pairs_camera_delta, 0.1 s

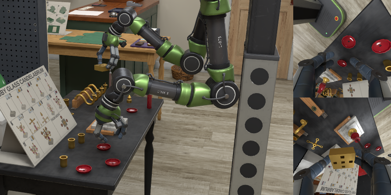R -185 -145 1948, -23 97 0, 70 17 -70, 50, tips 0 -33 145, 12 34 146, -12 34 146. L -125 140 1569, 7 75 65, -88 36 -31, 37, tips 0 28 145, 12 -27 147, -12 -27 147. Base. Camera 1491, 3 -95 -32

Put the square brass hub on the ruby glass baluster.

R: position x=+20 y=-21 z=-58 rotation rx=+1.8 ry=-20.3 rz=-3.9 grip=-15 thumb thumb_x=+0 thumb_y=+24 thumb_z=-7 index index_x=+0 index_y=-22 index_z=-5 middle middle_x=+0 middle_y=-21 middle_z=-5 | L: position x=+0 y=+0 z=+0 grip=-1 thumb thumb_x=+0 thumb_y=-1 thumb_z=-1 index index_x=+0 index_y=+0 index_z=+0 middle middle_x=+0 middle_y=+0 middle_z=+0 | base forward=+0 left=+0 turn_left=+0.0
